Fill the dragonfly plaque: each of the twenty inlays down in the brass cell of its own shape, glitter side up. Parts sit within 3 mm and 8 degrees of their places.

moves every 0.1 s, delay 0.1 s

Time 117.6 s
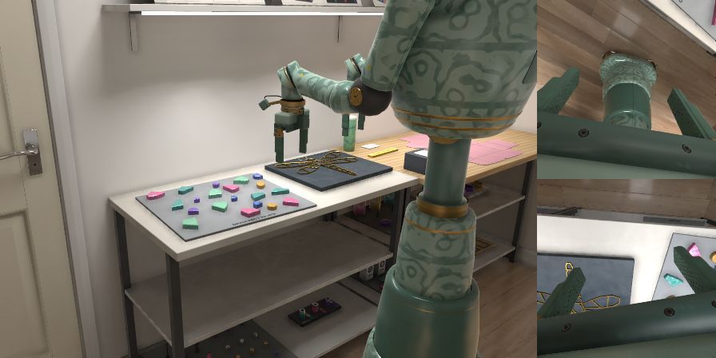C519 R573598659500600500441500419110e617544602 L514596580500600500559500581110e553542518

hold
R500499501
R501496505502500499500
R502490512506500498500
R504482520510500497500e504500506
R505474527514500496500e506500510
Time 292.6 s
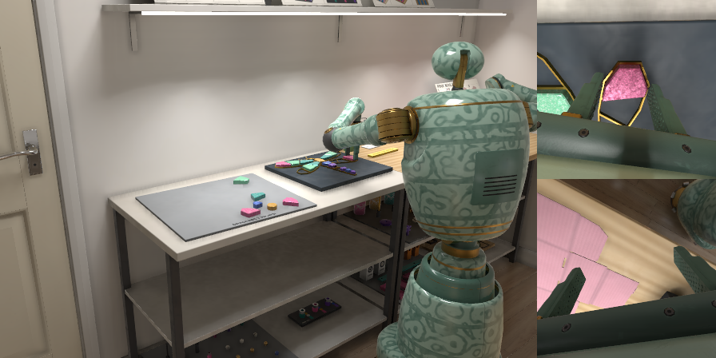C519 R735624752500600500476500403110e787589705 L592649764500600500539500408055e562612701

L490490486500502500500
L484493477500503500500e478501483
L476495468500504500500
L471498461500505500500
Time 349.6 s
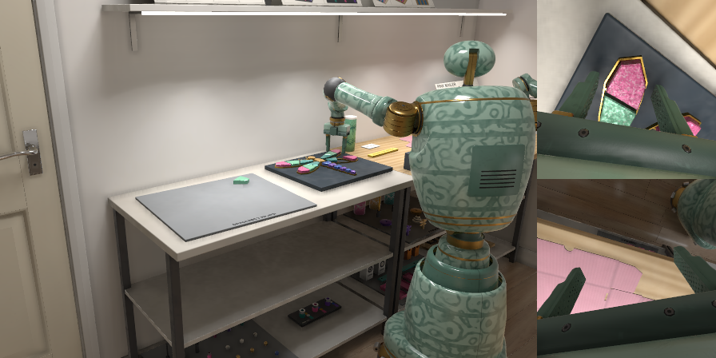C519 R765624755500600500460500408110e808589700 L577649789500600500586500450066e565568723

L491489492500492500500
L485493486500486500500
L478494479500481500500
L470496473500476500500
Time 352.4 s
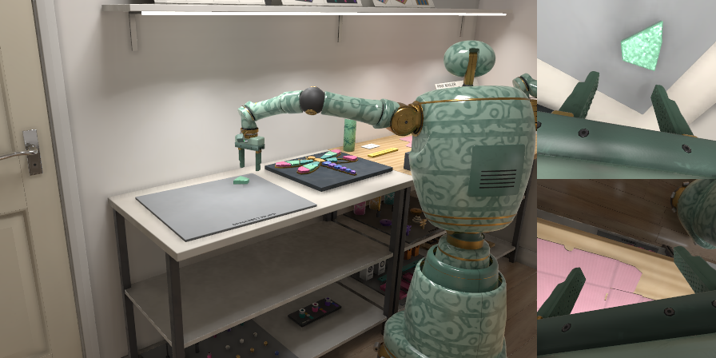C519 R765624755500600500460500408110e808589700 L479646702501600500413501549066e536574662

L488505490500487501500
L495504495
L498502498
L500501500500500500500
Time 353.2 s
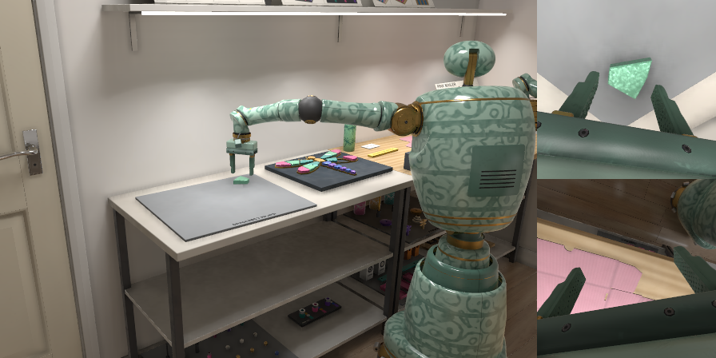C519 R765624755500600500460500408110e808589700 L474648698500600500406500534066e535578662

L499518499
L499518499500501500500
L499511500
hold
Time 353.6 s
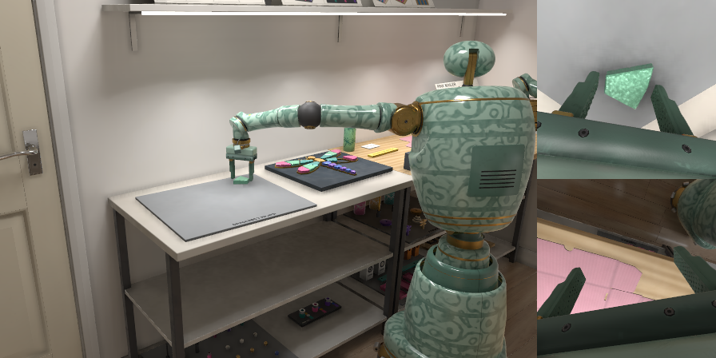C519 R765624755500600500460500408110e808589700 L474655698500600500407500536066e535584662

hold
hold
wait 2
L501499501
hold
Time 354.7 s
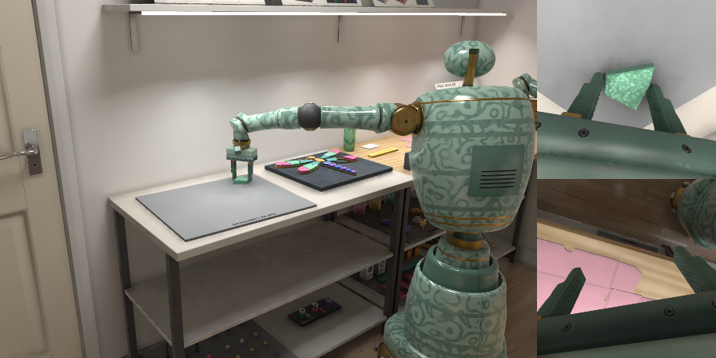C519 R765624755500600500460500408110e808589700 L474655698500600500407500536051e535584662

hold
L500496499
L500490500
L502482502500502501500
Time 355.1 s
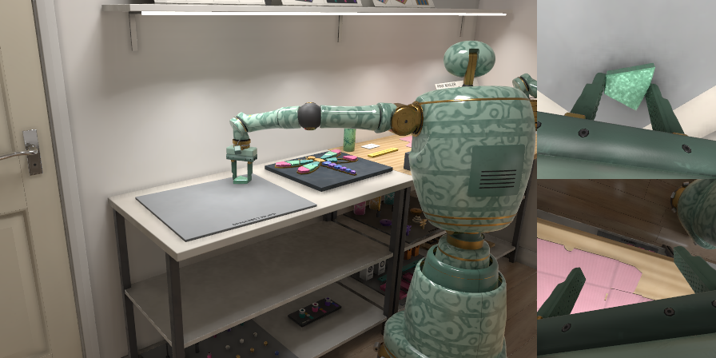C519 R765624755500600500460500408110e808589700 L474653698500600500407500536051e535583662

L505477503500506500500
L511476505500511500500
L518480509500517500500
L524485513500523499500
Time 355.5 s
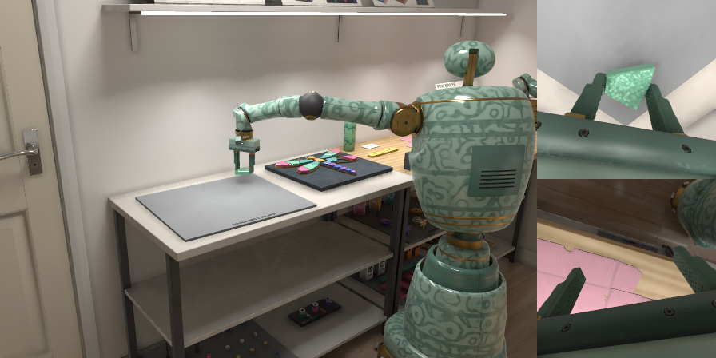C519 R765624755500600500460500408110e808589700 L479644701499600500413499550051e537571660

L530491516500528499500
L532496518500532500500
L533499519500534500500
L534500520500536499500
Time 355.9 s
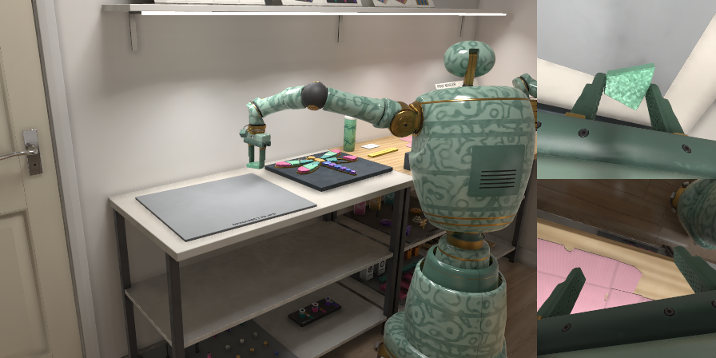C519 R765624755500600500460500408110e808589701 L492642708499600500445499584051e538565657

L533499520500536499500
L533499519500536499500
L533500519500536499500
L533500519500536500500
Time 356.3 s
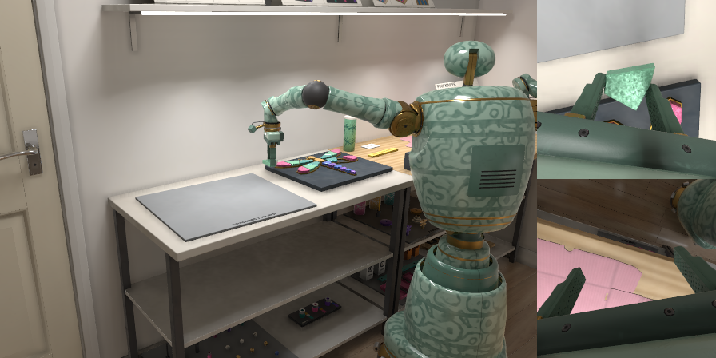C519 R765624755500600500460500408110e808589701 L506642717500600500497500600051e538565656

L533500519500535500500
L533499519500535499500
L533500519500535499500
L533500520500536500500
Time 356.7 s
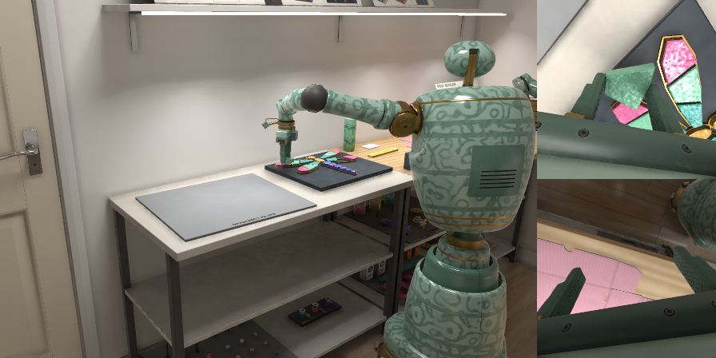C519 R765624755500600500460500408110e808589700 L519642724500600500542500591051e538567656

L533500520500536500500
L533500519500535499500e494534511
L533500519500535499500
L532500519500535500500
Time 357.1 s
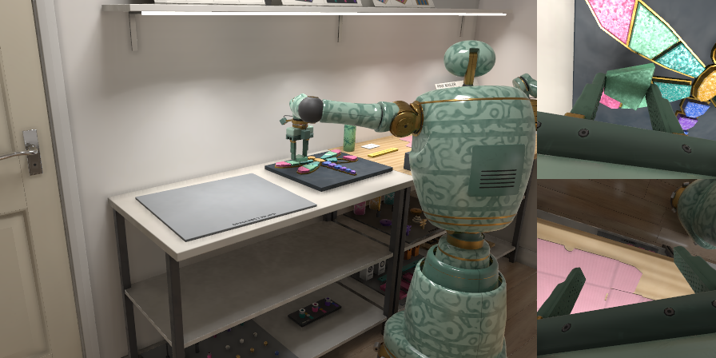C519 R765624755500600500460500408110e808588700 L534642733500600500583500556051e536578660

L532501519500535500500
L533500519500536500500
L533499519500536500500
L533499519500536500500
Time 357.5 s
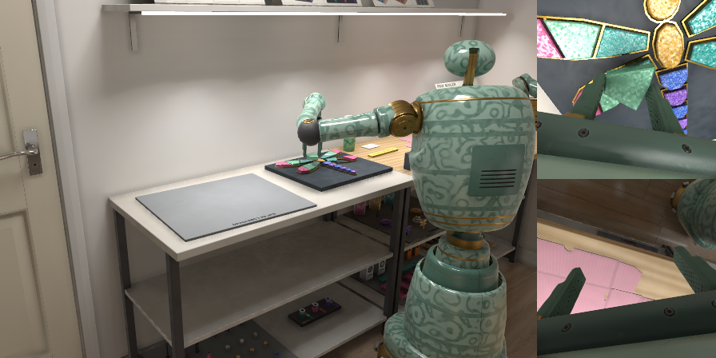C519 R765624755500600500460500408110e808588700 L550642742500600500600500498051e537602672

L533500519500536500500
L533500519500535500500
L533500519500535500500e509508530
L533501519500535500500e509504529
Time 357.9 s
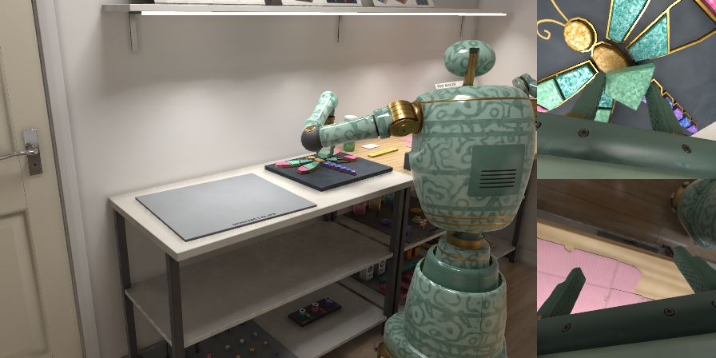C519 R765624755500600500460500408110e808588700 L564642750499600500585500447051e541609685

L533501519500536499500e510503528
L530502518500534499500e511504526
L527504515500530499500e511504522
L521505511500523500500e509504516
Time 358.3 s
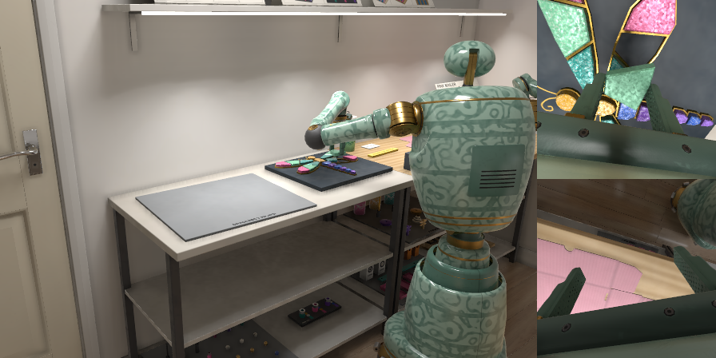C519 R765624755500600500460500408110e808589700 L577643758500600499548500412051e546611696

L513505507501516500500e506503510
L507505504501510499500e503502504
L503504501
hold
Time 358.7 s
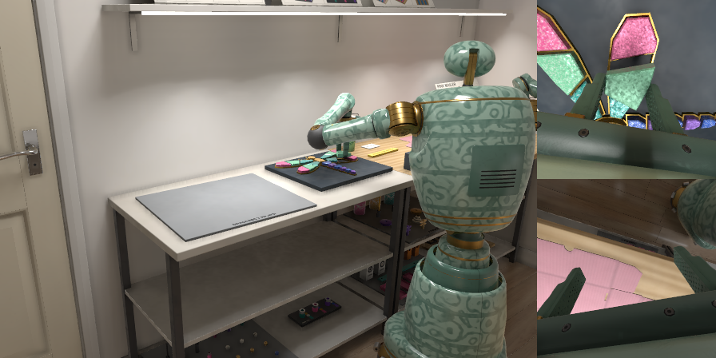C519 R765624755500600500460500408110e808588700 L581645760500600500533500406051e548612699

hold
L499500500
hold
L500499500500500501500
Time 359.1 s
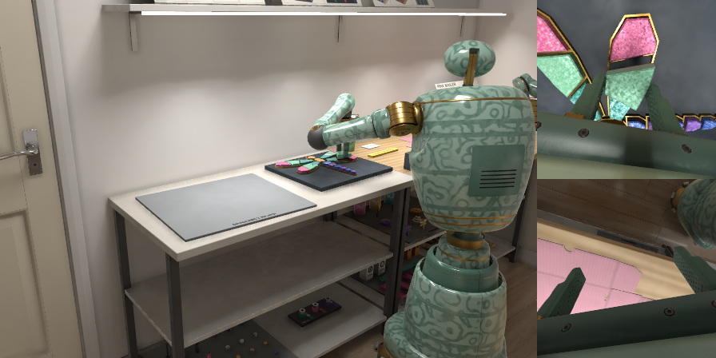C519 R765624755500600500460500408110e808588700 L581646760501600500533500406051e548612699

hold
L500499499
L501502499
L503507499
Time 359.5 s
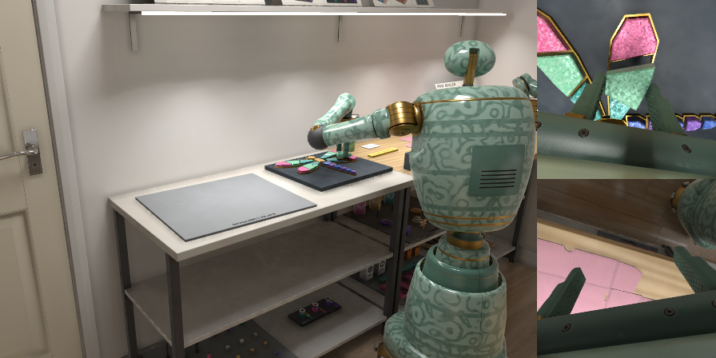C519 R765624755500600500460500408110e808588700 L581646760500600500533500406051e548612699

L504510499
L502511500
L500510500
L500507500
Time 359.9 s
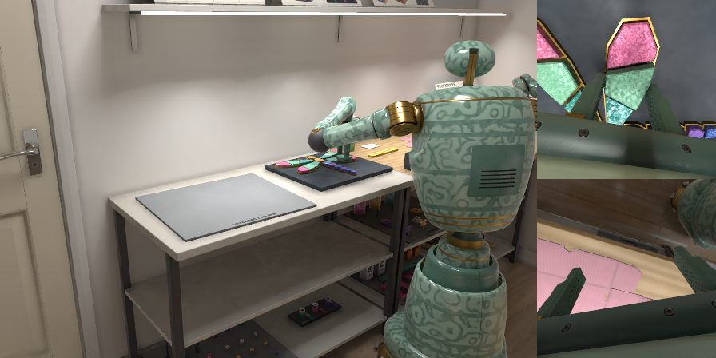C519 R765624755500600500460500408110e808588700 L582650760500600500533500406051e549615698

L500503499
L500501499
hold
hold
L500500500500500500512
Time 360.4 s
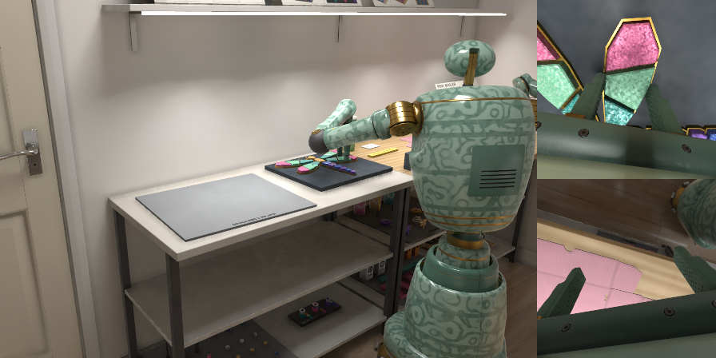C519 R765624755500600500460500408110e808588700 L582651760500600500533500406051e549616698

hold
hold
hold
L500495499
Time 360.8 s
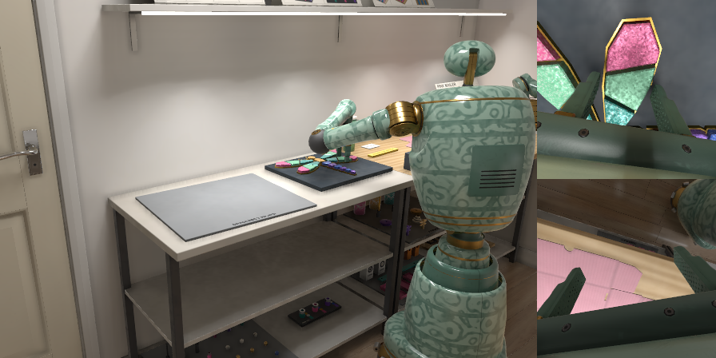C519 R765624755500600500460500408110e808588700 L582652760500600500533500406063e549616698

L500488499
L502481501
L506477504
L513475509
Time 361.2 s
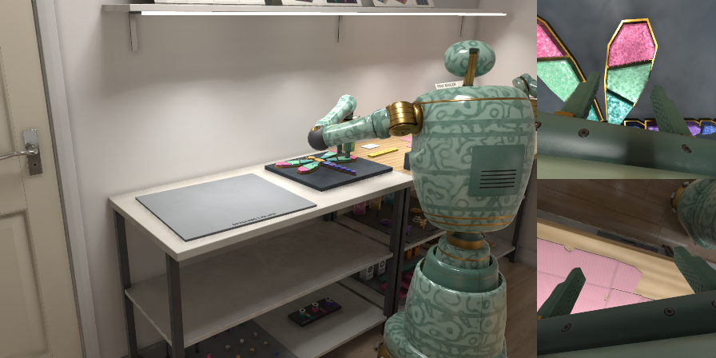C519 R765624755500600500460500408110e808588700 L583644761500600500533500406063e548611701

L522474514
L528474518
L529474519e514473530
L524477516e512473524
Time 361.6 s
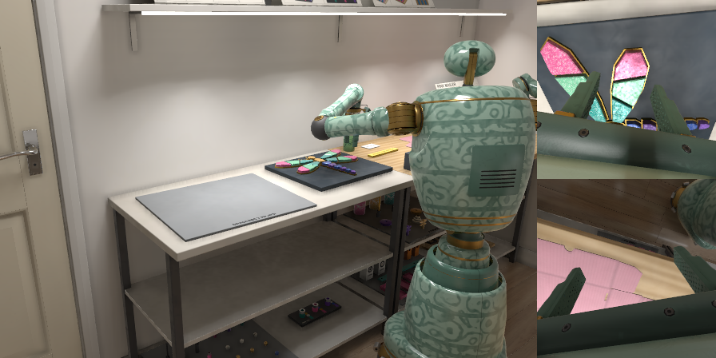C519 R765624755500600500460500408110e808588700 L593635767499600500533500406063e552605709

L516481511500500499500
L509488506
L504494502
hold
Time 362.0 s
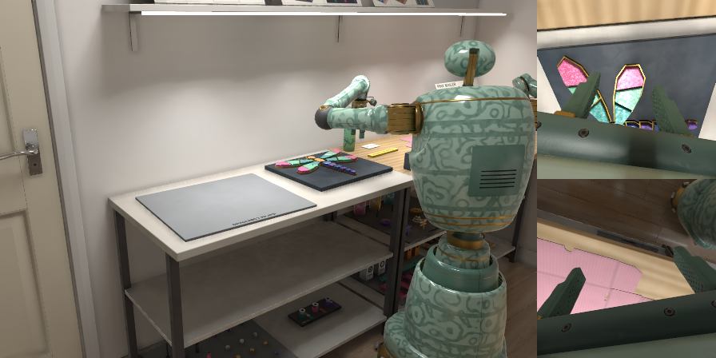C519 R765624755500600500460500408110e808588700 L599628771500600500533500406063e556596717

hold
hold
hold
hold
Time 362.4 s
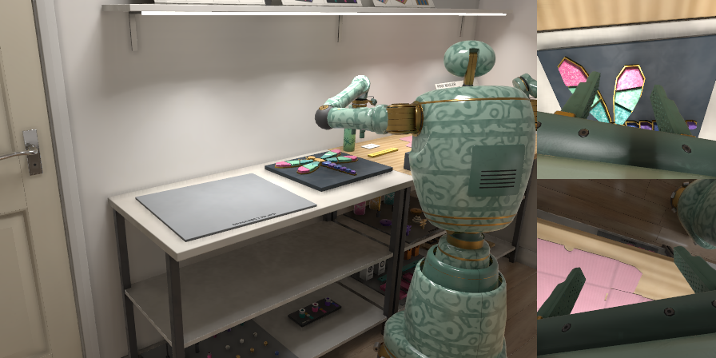C519 R765624755500600500460500408110e808588700 L599628771500600500533500406063e556596717

L500500499
hold
hold
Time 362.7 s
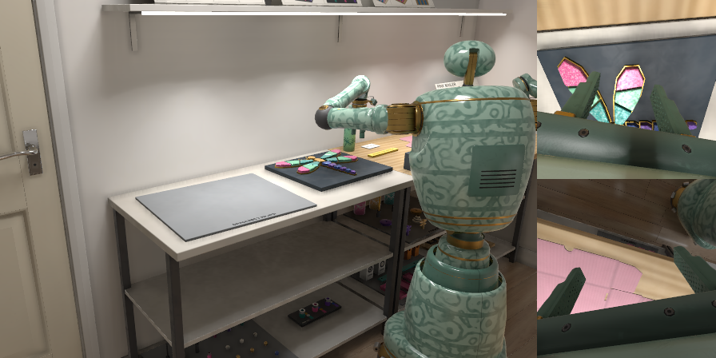C519 R765624755500600500460500408110e808588700 L599628771500600500533500406063e556596717

hold
hold
hold
hold
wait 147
done
